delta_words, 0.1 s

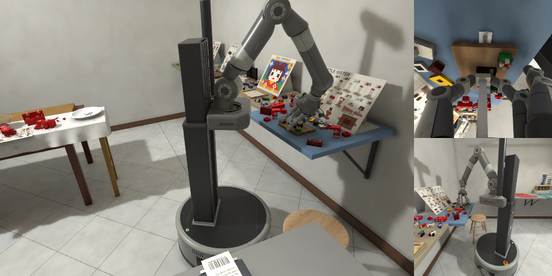R 472 590 1311, -17 89 42, -93 -1 -36, 29, tips 0 -27 176, 30 94 177, 0 25 178, -30 99 175. Base. Camera 1427, -3 45 89, 100 7 0

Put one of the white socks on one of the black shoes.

R open 5t500497500i500501500m500503500r500500500 B500500500
